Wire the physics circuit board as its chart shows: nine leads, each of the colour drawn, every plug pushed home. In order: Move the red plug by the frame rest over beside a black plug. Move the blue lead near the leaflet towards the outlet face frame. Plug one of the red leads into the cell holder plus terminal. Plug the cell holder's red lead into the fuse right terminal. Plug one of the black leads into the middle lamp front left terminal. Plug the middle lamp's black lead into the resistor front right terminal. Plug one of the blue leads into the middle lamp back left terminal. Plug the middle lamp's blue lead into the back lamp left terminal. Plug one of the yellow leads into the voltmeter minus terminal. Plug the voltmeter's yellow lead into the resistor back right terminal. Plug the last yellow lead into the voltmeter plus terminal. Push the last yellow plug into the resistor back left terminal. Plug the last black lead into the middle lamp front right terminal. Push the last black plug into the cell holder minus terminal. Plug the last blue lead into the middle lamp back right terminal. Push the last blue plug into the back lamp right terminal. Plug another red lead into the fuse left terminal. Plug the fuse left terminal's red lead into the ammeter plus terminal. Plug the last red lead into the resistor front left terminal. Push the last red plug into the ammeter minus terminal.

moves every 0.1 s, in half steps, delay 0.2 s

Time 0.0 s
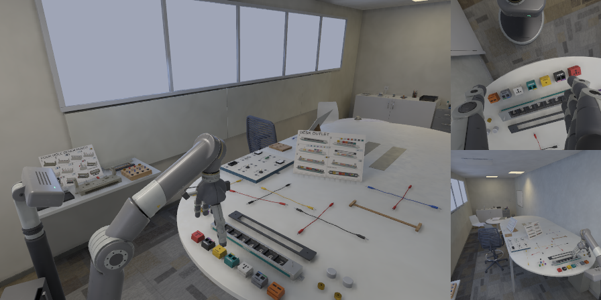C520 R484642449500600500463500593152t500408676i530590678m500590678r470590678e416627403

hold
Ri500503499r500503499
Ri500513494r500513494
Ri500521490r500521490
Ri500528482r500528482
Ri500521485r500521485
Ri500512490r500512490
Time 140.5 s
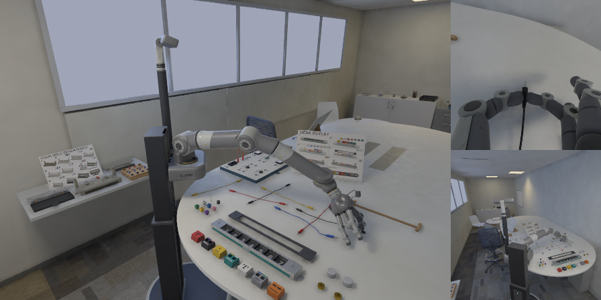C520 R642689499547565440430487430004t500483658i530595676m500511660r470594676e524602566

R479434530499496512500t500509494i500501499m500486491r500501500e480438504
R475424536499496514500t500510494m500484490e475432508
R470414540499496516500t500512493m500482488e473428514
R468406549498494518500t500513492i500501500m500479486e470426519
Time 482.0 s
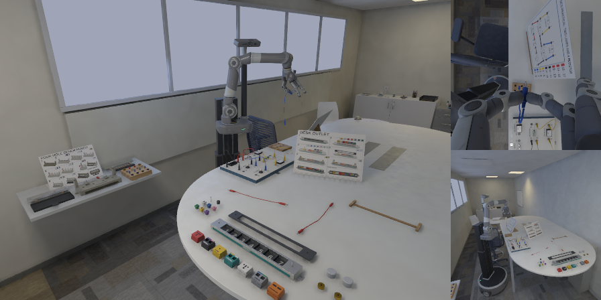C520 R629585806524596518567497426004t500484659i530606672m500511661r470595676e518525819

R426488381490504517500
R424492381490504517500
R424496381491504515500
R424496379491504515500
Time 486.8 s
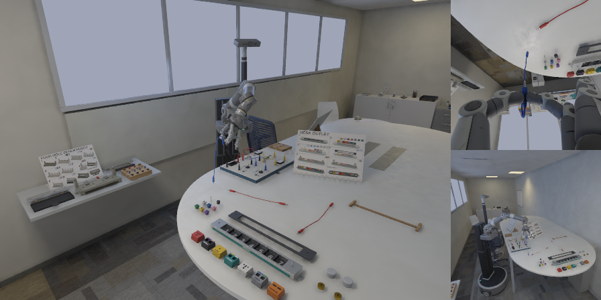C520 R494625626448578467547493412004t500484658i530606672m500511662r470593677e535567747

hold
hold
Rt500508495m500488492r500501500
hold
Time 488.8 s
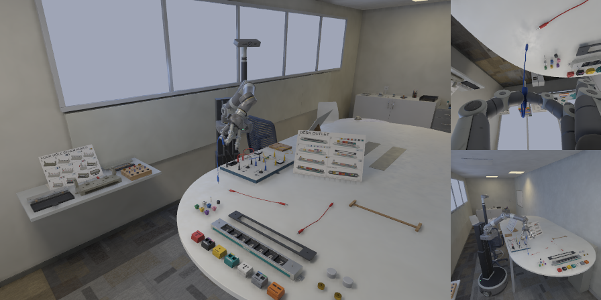C520 R494625626448578467547493412004t500484658i530606672m500511661r470595677e535567747

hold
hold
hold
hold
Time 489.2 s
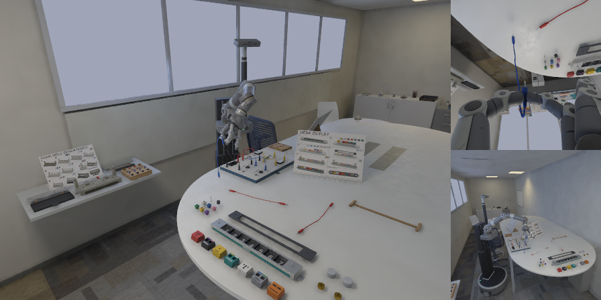C520 R494625626448578467547493412004t500484658i530606672m500511661r470595677e535567747

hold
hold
Rt500507496m500487492
hold
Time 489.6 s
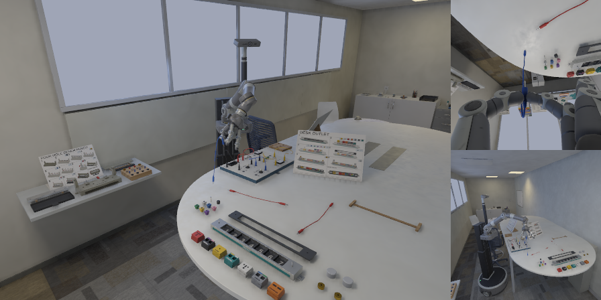C520 R494625626448578467547493412004t500484658i530606672m500511661r470595677e535567747

hold
hold
hold
hold
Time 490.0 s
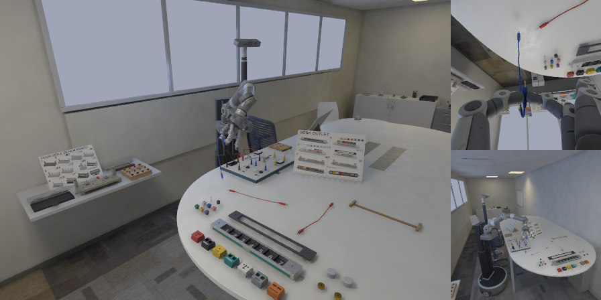C520 R494625626448578467547493412004t500484658i530606672m500511661r470595677e535567747

hold
hold
hold
hold
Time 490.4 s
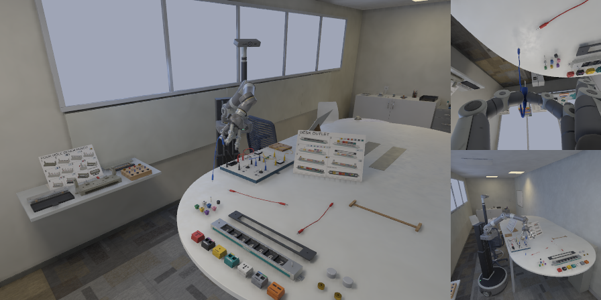C520 R494625626448578467547493412004t500484658i530606672m500511661r470595677e535567747

hold
hold
hold
hold
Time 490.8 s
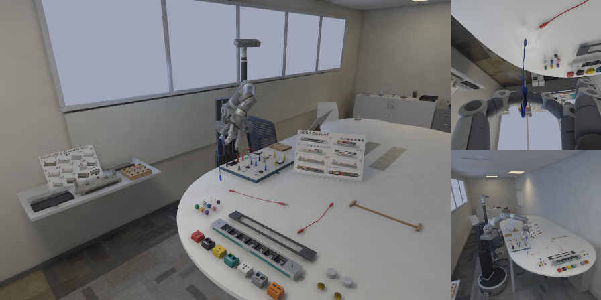C520 R494625626448578467547493412004t500484658i530606672m500511661r470595677e535567747

hold
hold
hold
Rm500487491
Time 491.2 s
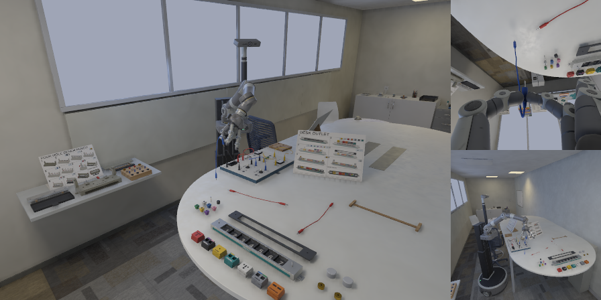C520 R494625626448578467547493412004t500484658i530606672m500511661r470595677e535567747

hold
hold
hold
hold
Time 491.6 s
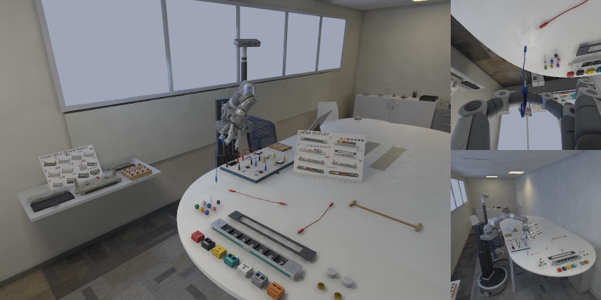C520 R494625626448578467547493412004t500484658i530606672m500511661r470595677e535567747

hold
hold
hold
hold
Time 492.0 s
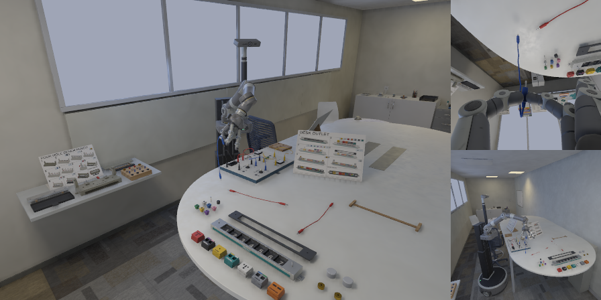C520 R494625626448578467547493412004t500483659i530606672m500510661r470595677e535567747

hold
hold
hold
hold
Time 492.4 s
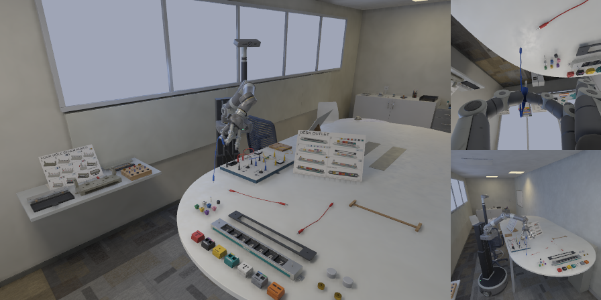C520 R494625626448578467547493412004t500483659i530606672m500510661r470595677e535567747

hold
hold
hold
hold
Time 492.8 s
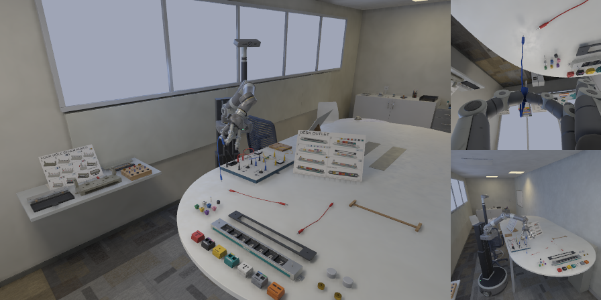C520 R494625626448578467547493412004t500483659i530606672m500510660r470595677e535567747

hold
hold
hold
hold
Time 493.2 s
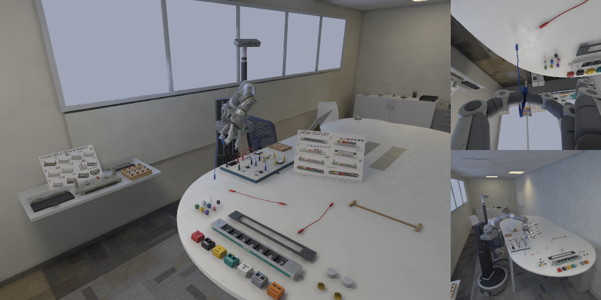C520 R494625626448578467547493412004t500483659i530606672m500510660r470595677e535567747

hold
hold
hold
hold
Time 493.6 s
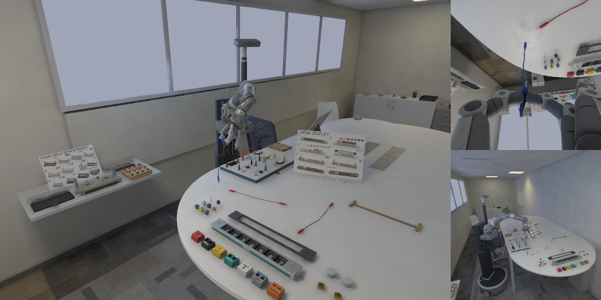C520 R494625626448578467547493412004t500483659i530606672m500510660r470595677e535567747

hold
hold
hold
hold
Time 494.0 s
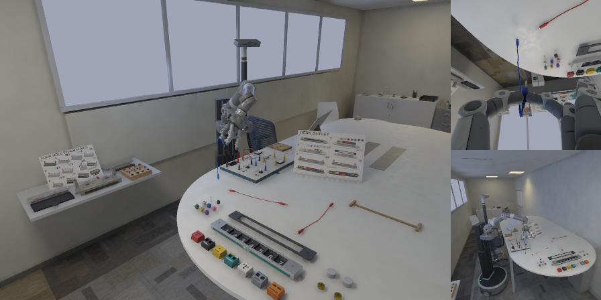C520 R494625626448578467547493412004t500483659i530606672m500510660r470595677e535567747

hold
Rm500488493
hold
hold
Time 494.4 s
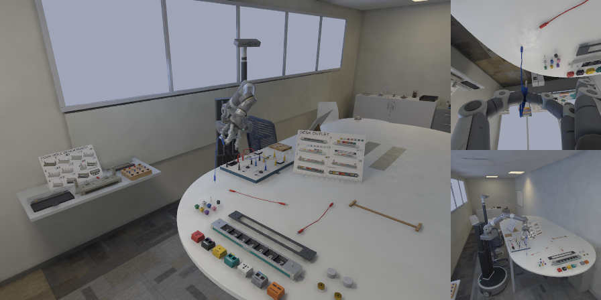C520 R494625626448578467547493412004t500483659i530606672m500510660r470595677e535567747

hold
hold
hold
hold
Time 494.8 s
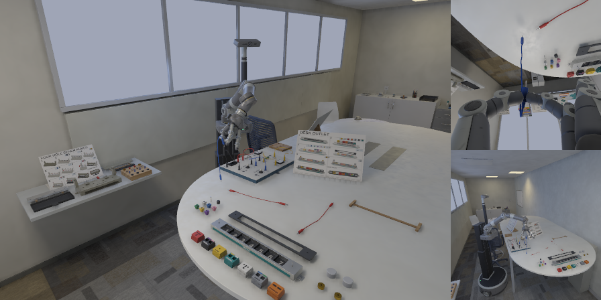C520 R494625626448578467547493412004t500483659i530606672m500510660r470595677e535567747

hold
hold
hold
hold
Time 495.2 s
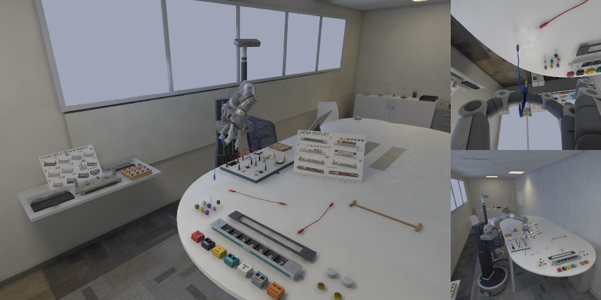C520 R494625626448578467547493412004t500483659i530606672m500510660r470595677e535567747

hold
hold
hold
R500506500
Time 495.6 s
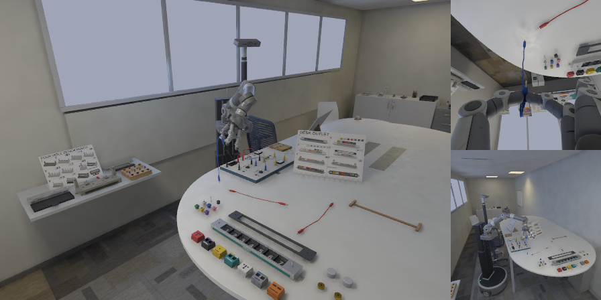C520 R494625626448578467547493412004t500483659i530606672m500510660r470595677e535567747

R500512500t500509494m500489494
R500522500
R502528502500502498500e512510497
R506532505500506498500e514514495
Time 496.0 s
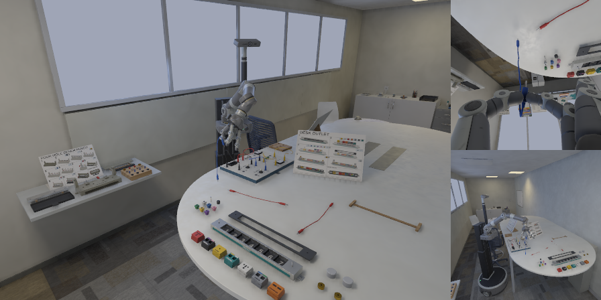C520 R494626626448578467547493412004t500483659i530606672m500510660r470595677e535568747

R511536509502508498500
R515544513502512496500
R519546518502516496500
R524548524504520496500t500509494m500487492
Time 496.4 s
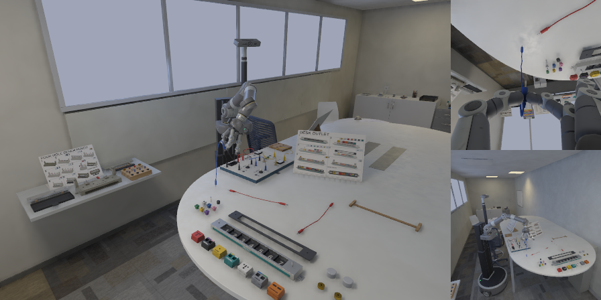C520 R495634627448579469543494410004t500484659i530606672m500511661r470594677e538570746

R530552529507524495500t500511493m500485490
R533552531507528495500t500512492m500482489
R535552537506530497500t500513491m500480487
R540548544508534499500t500515490m500478485
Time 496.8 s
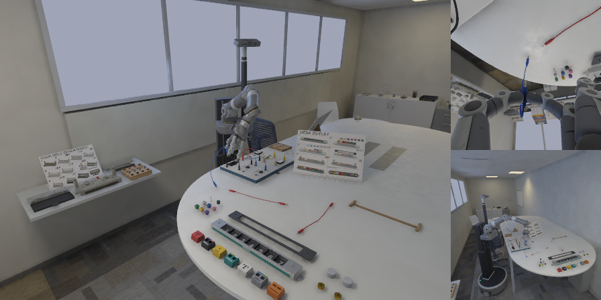C520 R500645632446582480528495404004t500484659i530606672m500511661r470594677e541576744

R544544548508536499500t500516489m500476483
R546546550508534501500
R544548552508530503500
R540548550506528503500
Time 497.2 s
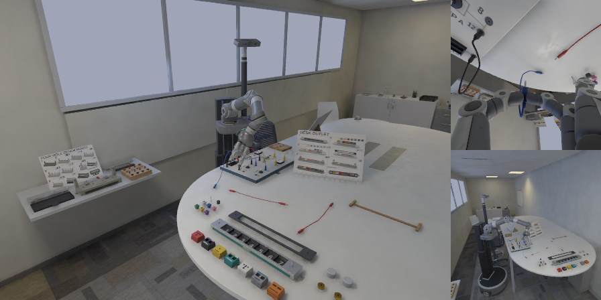C520 R509656642445584498503499400004t500484659i530606672m500511661r470594677e545585741

R534548547506524503500
R528546543506520503500
R527544539504516502500
R523538534504510502500
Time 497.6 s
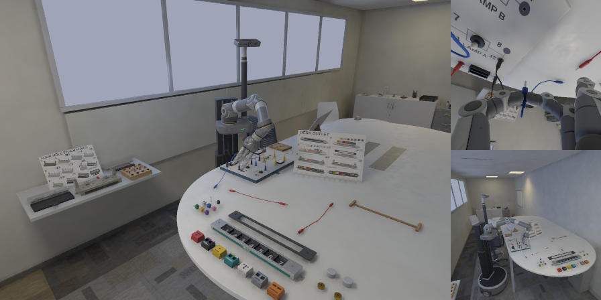C520 R518667653444582513482503402004t500484659i530606672m500511661r470594677e550592741

R519534530504508502500
R514530523t500513491m500480487r500499500
R509526517t500510493i500500499m500486491r500497501
R505520512500500498500t500508494m500488493
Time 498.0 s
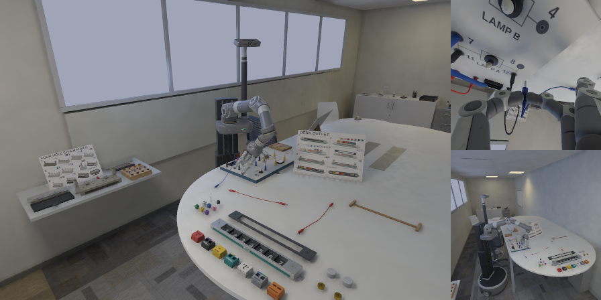C520 R523675661444580520472505404004t500484659i530606672m500511661r470594677e555596743

R503514506t500509495i500502499m500487492r500499500
R502506502r500501499
hold
hold
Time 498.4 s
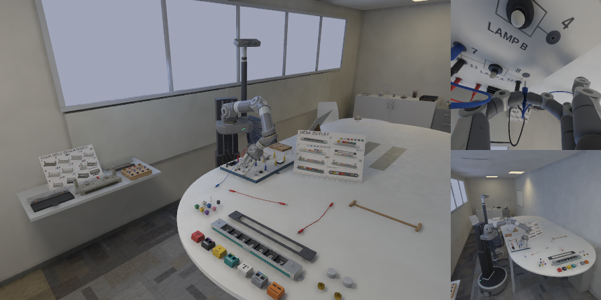C520 R525680664445581521472505404004t500484659i530601674m500511661r470592677e557596744

hold
hold
R500510500
R500518502
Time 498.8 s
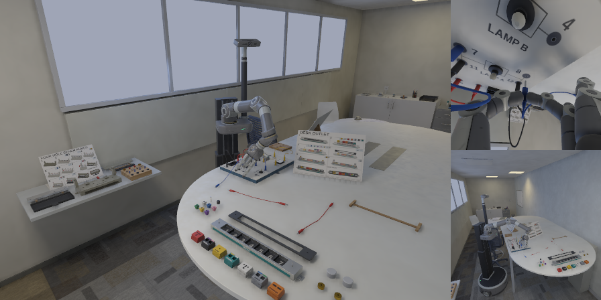C520 R525680664445581521472506404004t500484659i530606672m500511661r470593676e557596744

R498518502
R496510502
R496506502
hold
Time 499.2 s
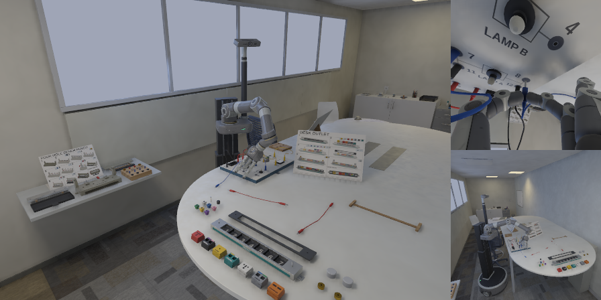C520 R525683664445581521472506404004t500484659i530606672m500511661r470593676e557597744

R498504500
R500506500
R500504500
hold
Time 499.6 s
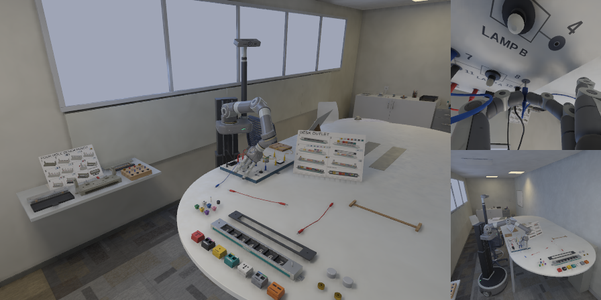C520 R524685664445581521472506404004t500484659i530606672m500511661r470593676e557597744

Rr500501500
hold
Rt500510494i500502498m500485491
Rt500512493m500482489
Rt500511494m500483490
Rt500512493m500482489
Rt500514491m500479486
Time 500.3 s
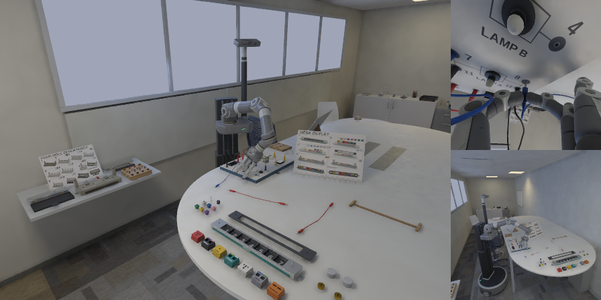C520 R524685664445581521472506404004t500484659i530604673m500511661r470594676e557598743

R502502498t500515490m500477484
R506502499t500517489m500475482
R508502499
R508502499m500475483
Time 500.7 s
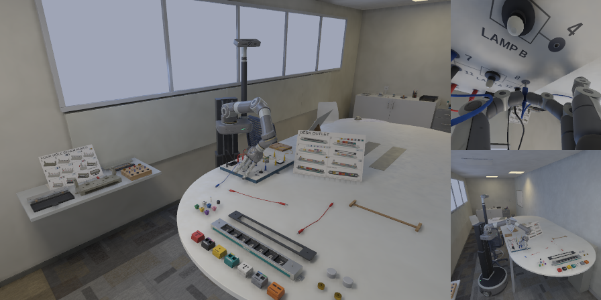C520 R525685664445581521472506404004t500484659i530602674m500511661r470594676e557598743

R504504498
R500506500t500516490m500477485
R500510500t500517489m500475483
R500512500
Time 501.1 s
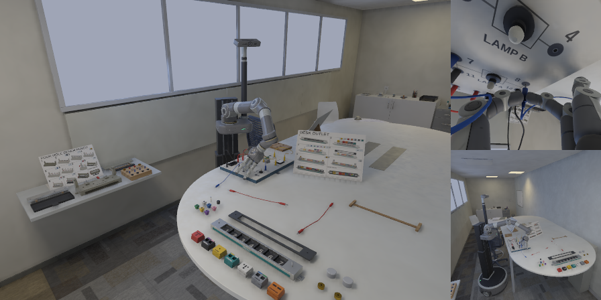C520 R526685664445581521472506404003t500484659i530602674m500510661r470594676e557599743

R498512500
R498508500
hold
hold
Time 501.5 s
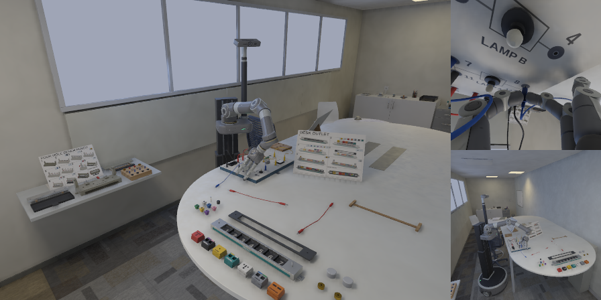C520 R526687664445581521472506404003t500484659i530602674m500510661r470594676e557600743

R498506500
hold
hold
hold
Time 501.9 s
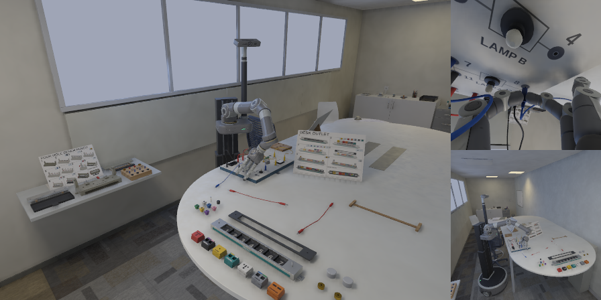C520 R526687664445581521472505404003t500484659i530602674m500510660r470594676e557600743

hold
hold
R500504502
hold
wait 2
